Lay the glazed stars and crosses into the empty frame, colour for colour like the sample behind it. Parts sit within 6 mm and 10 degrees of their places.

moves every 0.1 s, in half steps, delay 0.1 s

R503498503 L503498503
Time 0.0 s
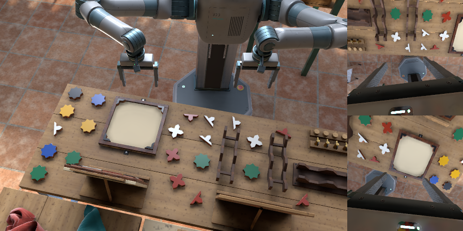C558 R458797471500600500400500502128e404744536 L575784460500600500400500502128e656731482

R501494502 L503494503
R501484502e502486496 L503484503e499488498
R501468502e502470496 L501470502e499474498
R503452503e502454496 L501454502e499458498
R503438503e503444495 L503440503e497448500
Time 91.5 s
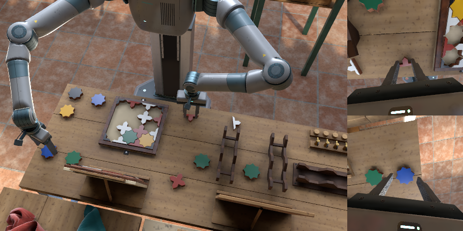C558 R350849419500600500413500549085e340753499 L514849463500600500401500511042e592750449

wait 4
L498498501
hold
hold
hold
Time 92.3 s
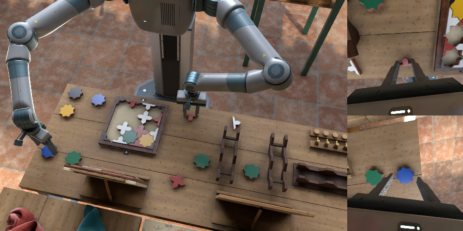C558 R350849419500600500413500549085e341753499 L514849463500600500401500511042e592750449

L501514502497498500500
L501530502
L503544503
L500544503500500500500
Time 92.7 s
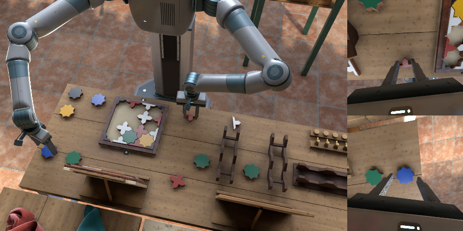C558 R350849419500600500413500549085e341753499 L514851463500600499400500510042e592752449

L500534503e490520498
L500520503500500500469e492508496
L501508502
hold
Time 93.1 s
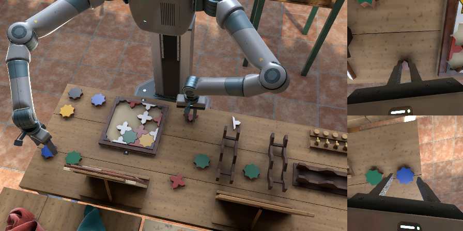C558 R350849419500600500413500549085e341753499 L514857463500600500401500510021e590756449

hold
L501496502
L501476502
L496450501500496500500
L470428499500480500500
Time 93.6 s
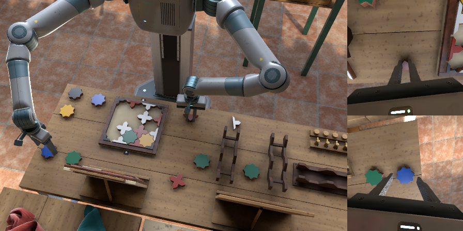C558 R350849419500600500413500549085e341753499 L514856463500600500400500510021e591755449

L437422493500462500500
L400440490500448500500e406482454
L376464484500440500500e378498448
L364484484500438500500
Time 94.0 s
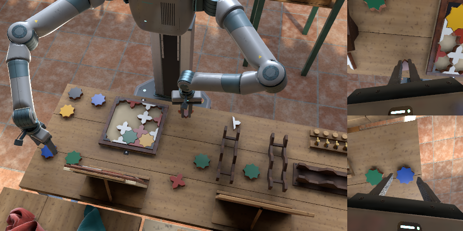C558 R350848419500600500413500549085e341752499 L507845462500600500400500494021e584750445

R500498503 L360494482500438500500
L358498484498438501500
L358498484498438501500
L359498485500438503500e369524485
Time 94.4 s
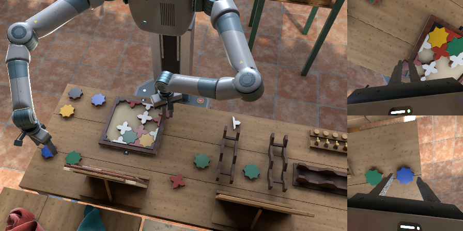C558 R350849419500600500413500549085e340753499 L484844458501600500408501460021e562753438

L360498482500438503500
L360498482498440501500
L360498482498440501500
L361498484498440501500
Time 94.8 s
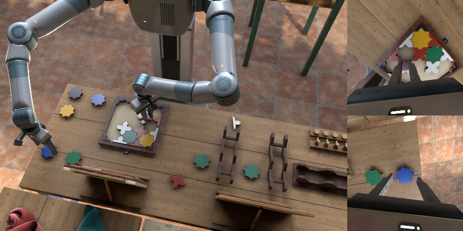C558 R350849419500600500413500549085e340753500 L461844455501600501427501431021e541756436

L362498483497438503500
L365498483497440503500
L372502485498444501500
L392508487498452501500
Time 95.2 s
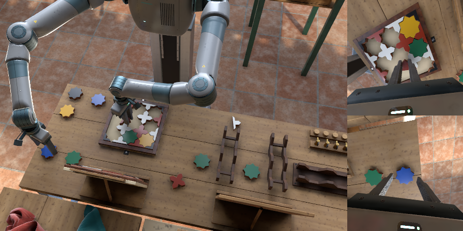C558 R350849419500600500413500549085e340753500 L439844453501600501455501411021e520760438

L417516489498460501500
L450520493497474503500
L476520497
R504496502
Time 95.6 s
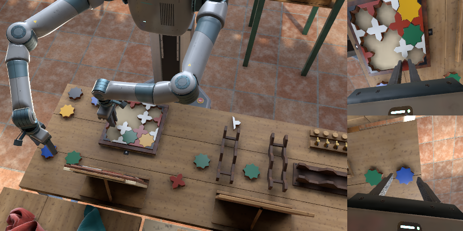C558 R350849419500600500413500549085e340753500 L423846451501600501478501403021e506763442

hold
L503500500
hold
hold
hold
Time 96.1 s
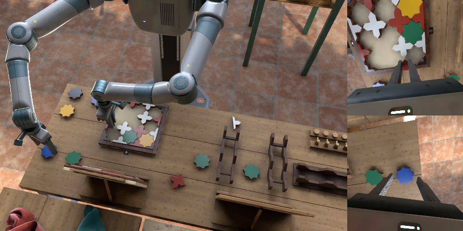C558 R350849419500600500413500549085e340752500 L422848450501600500479500402021e505764443

hold
L504498502
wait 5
R501508502 L504510502
R501520502 L506522500
R503530503 L506534500
R504532502 L503534500
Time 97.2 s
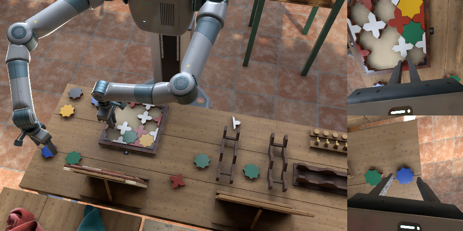C558 R350850419500600500413500549085e341753499 L422849450501600500479500402021e505765443

R504524502 L501526502
R501514502500500500474 L503514503500500500513
R501504502
L504502502
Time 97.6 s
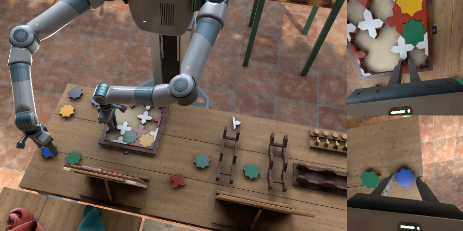C558 R350855419500600500413500549069e342756499 L422854450501600500479500402023e505767444

hold
R501496502 L503494500
R501476502 L503472500
R505450503 L506448498500496500500
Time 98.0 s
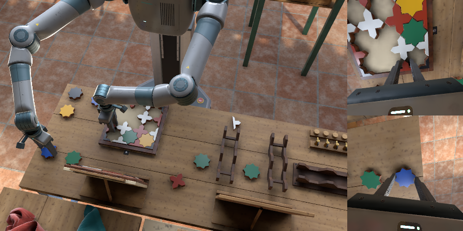C558 R350855419501600500413500549068e342756499 L423854450501600500479500402034e505768444

R522428508e491456505 L529434481500484500500
R543422514500502500500 L557434459500468500500
R565440521 L585452439500458500500
R583460524500504500500 L601472425500454500508
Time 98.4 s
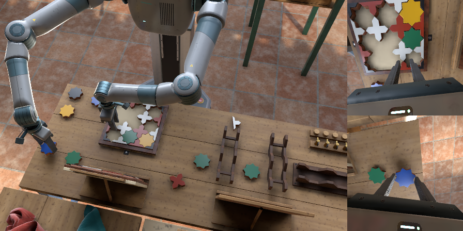C558 R353845420500600500413500550068e340750500 L427845446501600500489500401034e509763441

R594480528 L606490421501452502500
R598490530500504500500 L608496420500452500500
R600494531 L610498420500452500500
R601494530 L610498420500452500500
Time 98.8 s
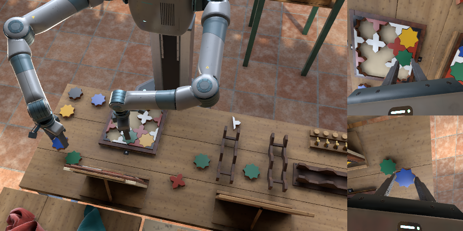C558 R368842424500600500414500552068e339747500 L444843433500600501516500401042e526761437

R601496530502502499500 L612498419500452500500
R601496530502504499500 L610498420500452500500
R601498530 L610498420499452498500
R601498530500504500500e527498470 L610498420499452498500e576492504
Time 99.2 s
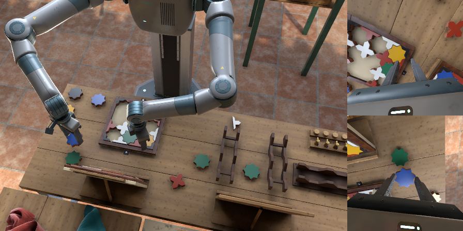C558 R384842429500600500415500553068e341747498 L461843420500600501542501409042e542760436

R600498531e530498467 L610498420499452498500e573494506
R600496531500504500500e533498464 L611498417500452500500e573492509
R600496531 L609498418500452500500
R601496530 L609498418500452500500
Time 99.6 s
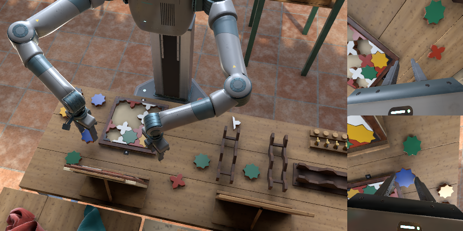C558 R400842433500600500416500555068e345746494 L479843407500600501564501423042e555759437

R600498528500502500500 L606502421497452500500
R598502530 L601506425497454500500
R589508527500504500500 L586516438499460498500
R575516523 L565526453500468500500
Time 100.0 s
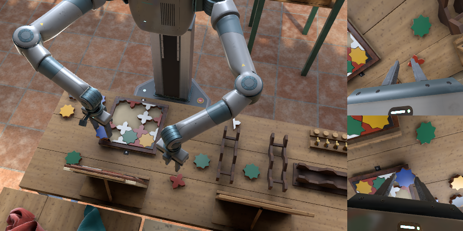C558 R416842437500600500417500556068e351747488 L496843394500600500582500443042e565759439

R550520516 L538530473500480500500
R525520511 L519526489
R510512505500500497500 L506514498
R501506504 L501506502499498498500
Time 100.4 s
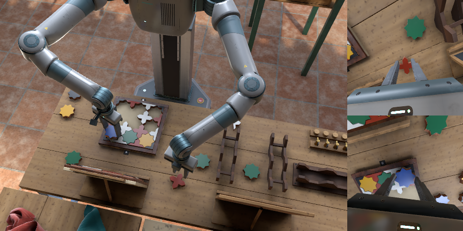C558 R424845440500600500418500557068e356749484 L502848389500600501588501453042e568761440

hold
hold
hold
hold
R498498501498500501500
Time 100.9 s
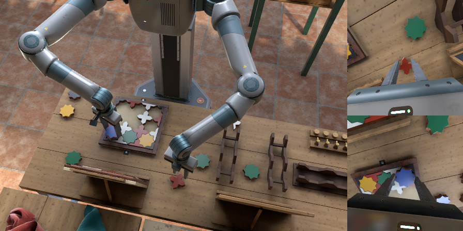C558 R424846440501600500418500557068e356750484 L502849389500600501588500453042e567761440

L498496504
hold
R501496502
hold
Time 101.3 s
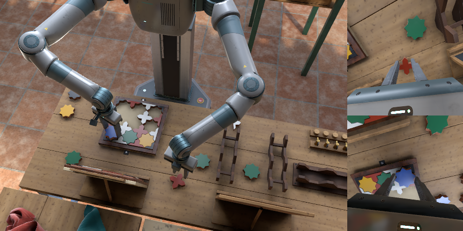C558 R423846440500600500418500557068e356750484 L502849389500600501588500453042e567761440

L498498501
hold
R500498503
L500498503
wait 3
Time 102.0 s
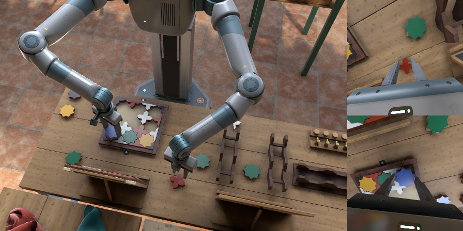C558 R424846440500600500418500557068e356750484 L502849389500600501588500453042e567761440

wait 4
R498500501 L500510503
R498502501500498500500 L500520503
R498508501 L500524503
R500512503 L501520502
R500520503 L501524502
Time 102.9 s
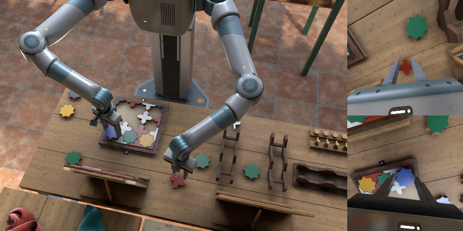C558 R423847440500600500417500556068e356751484 L502852389500600501588500453042e567763440

R500524503 L500530503
R500520503 L500526503
R501512502500500500510 L500516503498502501469
R501504502500500500508 L500506503
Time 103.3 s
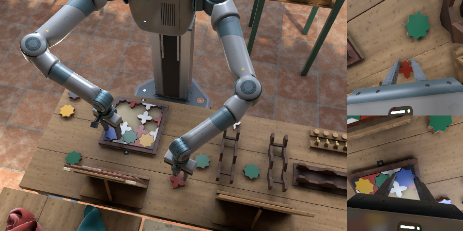C558 R423850440500600500417500556068e357753484 L502856389500600501588500453042e566765441

hold
R500498503
R500494503 L500496503
R495476507500496500500e496480501 L500474503
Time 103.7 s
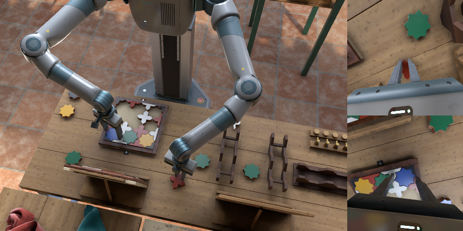C558 R423851440500600500417500556076e357753484 L502857389500600500588500453021e566766441

R487454516500490500500 L498450507500502500500
R467448538500480500500 L481426527500516500500
R447456561500470500508 L463420555500532500500
R429474581500464500500 L440438584500546500500
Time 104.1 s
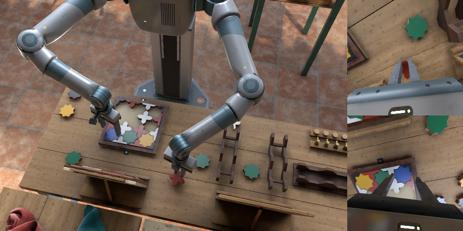C558 R421845443500600500414500550076e354749485 L501850391500600500586500449021e567763441

R422486587500462500500 L426462604500552500500
R420494591500462500500 L416484615500554500500
R420498591500462500500 L413494620502556499500
R420498591501460502500 L413498620502556499500e454500489
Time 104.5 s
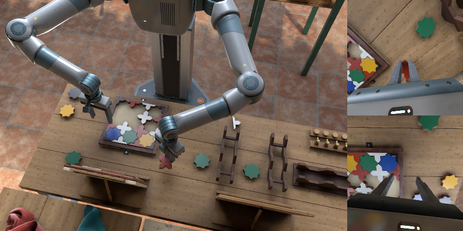C558 R408843456500600499405500531084e342746497 L489843407500600499568500427021e567759440

R420498591501460502500e434486592 L413498620503556500500e442498487
R420498591501460502500e438486597 L414498622501554502500e437502488
R420498591500462500500e441490604 L414496622501554502500
R420498591503462500500e442494611 L414498622500554500500
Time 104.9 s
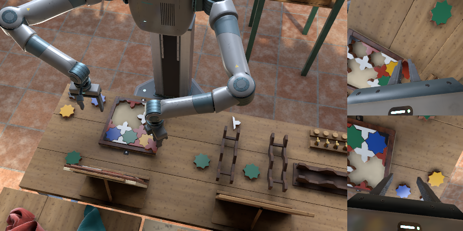C558 R395843471500600499400500509084e330744513 L475843426500600500543500410021e559759438

R420498591503462500500e448494615 L415496619500554500500
R421498590501462502500e455494617 L415498619500554500500
R421500590500462500500e460498626 L417498619501554502500
R423502591500462500500e463498633 L419500615501552502500
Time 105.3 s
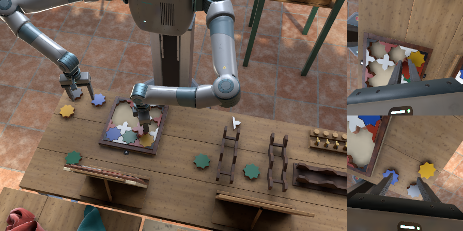C558 R382843485500600500401500488084e321743532 L461843445501600499514499401021e545760437

R424506587500462500500 L424502609501550502500
R437516577501466502500 L437508593501542502500
R451526560501470502500 L451514573500534500500
R471530537501480502500 L472520544500522500500
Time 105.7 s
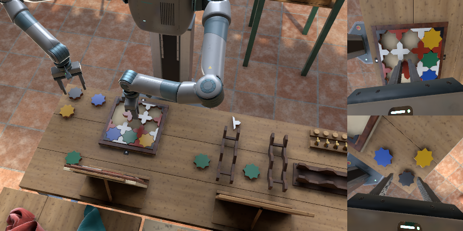C558 R370844498501600500405501468084e316743553 L449844462500600500487500401021e530762437

R486526517 L487520522
R497516505 L496514508
L501506502501502502500
hold
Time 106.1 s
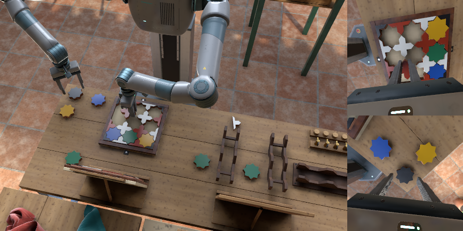C558 R367849502500600500408500461084e316745559 L446847466500600500480500402021e524764438

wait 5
R503496500 L503498500
hold
hold
hold
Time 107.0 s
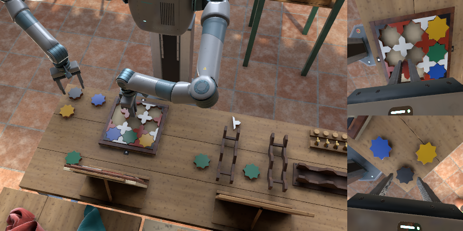C558 R367849501500600500408500462084e316745558 L446848466500600500479500402021e525764438

L504498502
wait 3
L501498502
hold
hold
R504510502 L501510502
R504522502 L501522502
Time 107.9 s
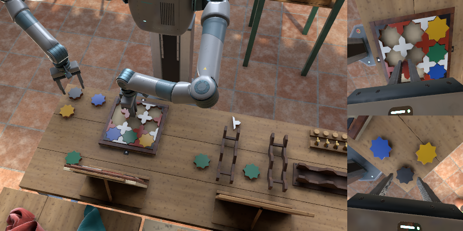C558 R367849501500600500408500462084e316745558 L446848466500600500479500402021e525764438

R504532502 L501532502
R503532500 L503534500
R503524500 L504526502
R503514500498500501474 L503514500498500501513
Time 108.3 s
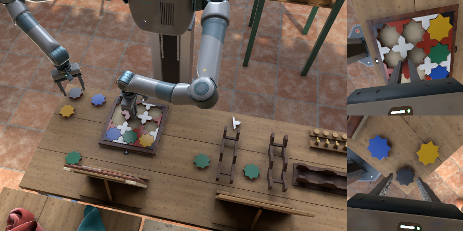C558 R367853501500600501408500462084e316746556 L446852466500600500479501402021e525767439

L501504502
hold
hold
R501498502 L501494502
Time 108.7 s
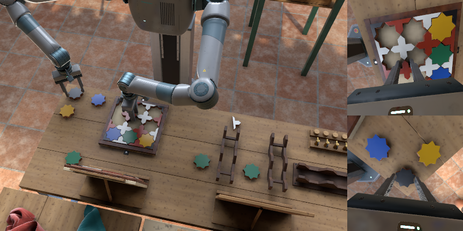C558 R368855501500600500408500462069e316747555 L446854466500600500479500402034e525768439

R501476502 L503474500
R504452502500498500500 L508450501
R519430492500494500500 L540434498500498500500
R537424482500488500500e502476475 L577436498500496500508
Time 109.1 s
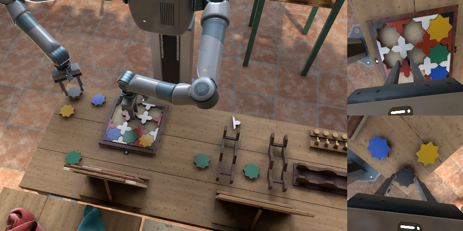C558 R368851501500600500408500461069e316746557 L446850465500600500479500402034e525767439

R561440470500484500500e508478435 L611454495500494500500
R576458460500482500500e517478402 L631474491500492500500
R585478452500484500500e525486387 L640490492
R588490452500484500500 L643496492502494499500
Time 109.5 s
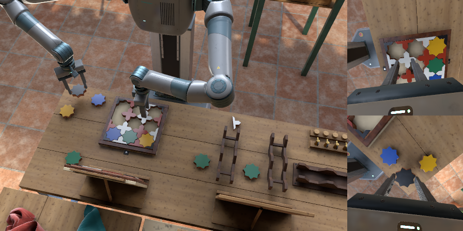C558 R377842496500600500411500454069e317743550 L463843464499600499482499402042e540761437

R589496451500484500500 L642498495502494499500
R591498452500482500500 L642498495502492499500e645484527
R591498452500482500500 L642498495
R591498452499482498500 L644498494499492498500
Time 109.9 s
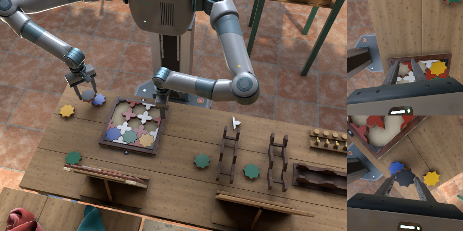C558 R390842488500600500416500446069e322742530 L486843463499600500486500401042e563759439

R589496451499482498500 L643498492499492498500
R589498451499482498500 L643500492
R591496452500482500500e569500395 L642500495502494499500e645478576
R591498452500484500500e571498398 L641500494502494499500e642472584
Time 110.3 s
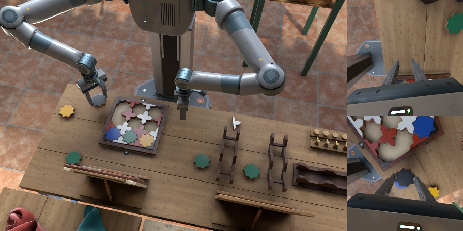C558 R405841480500600500422500438068e331743512 L508843461500600500490500401042e587757447

R591498450500484500500 L641498494500492500500e635470595
R589498451499484498500 L641498494500492500500
R589498451499482498500 L641498494
R588496452499482498500 L641498494500494500500
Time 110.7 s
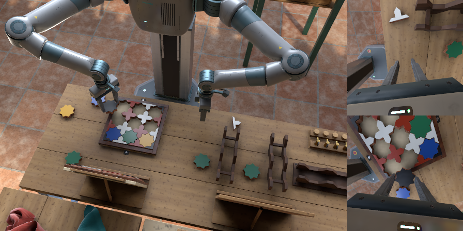C558 R419842471500600500428500431068e342743496 L531843460499600500494500400042e610752462

R588498452500482500500 L641498494500494497500
R588498452500482500500 L641498494500492497500
R587500451499482498500 L635502493499492498500
R585502452499482498500e582502442 L627506495
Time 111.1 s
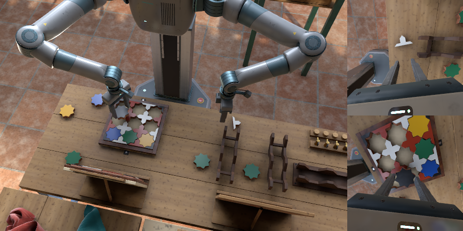C558 R433842463500600501435500424068e355744484 L554843458500600500497500400042e629749483

R578508455499484498500 L605518498499494498500
R565514466497486500500 L580526498
R543520477 L548528498
R521520488 L521524500
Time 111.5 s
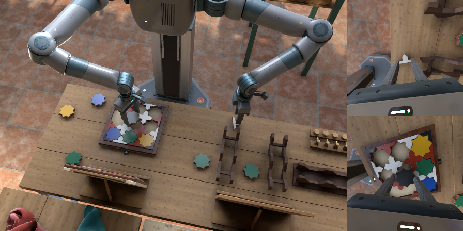C558 R446843456500600500442500418068e368745476 L571846457500600500500500400042e638748499

R505514496 L506514500
hold
L498500501500500500500
R500498503
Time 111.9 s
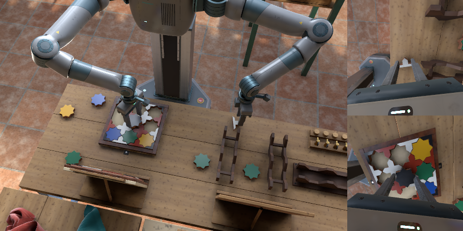C558 R447846455500600500443500418068e371747474 L573849457500600500500500400042e638748500

hold
hold
hold
L497498503
R495498504 L494498502
